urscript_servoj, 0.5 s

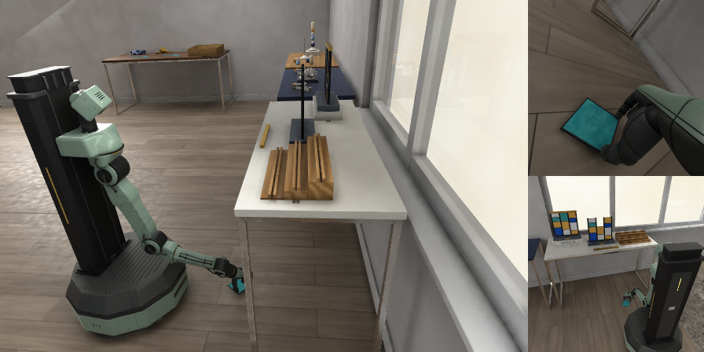R joints -5 11 65 33 -54 -66, 574 141 31, 4 -3 -100, 57 82 -1, 41, tips 20 15 149, 20 96 150, 8 54 77, -14 51 68. Torso joints 60. Base. Camera 1056 -1089 1381, -23 86 -46, 97 23 -5
servoj([-0.0861, 0.1854, 1.1390, 0.5689, -0.9345, -1.1472])
rq_move(165)
set_thumb([0.020, 0.015, 0.149])
set_index([0.020, 0.096, 0.150])
set_middle([0.008, 0.054, 0.077])
set_ring([-0.014, 0.051, 0.068])
set_torso([0.060])
set_base([0.000, 0.000, 0.0000])

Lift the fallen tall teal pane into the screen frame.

servoj([-0.1845, 0.0948, 1.3010, 0.3800, -0.7946, -1.0287])
rq_move(198)
set_thumb([0.021, 0.030, 0.147])
set_index([0.021, 0.082, 0.148])
set_middle([0.008, 0.054, 0.076])
set_ring([-0.014, 0.051, 0.067])
set_base([0.000, 0.000, -0.0002])
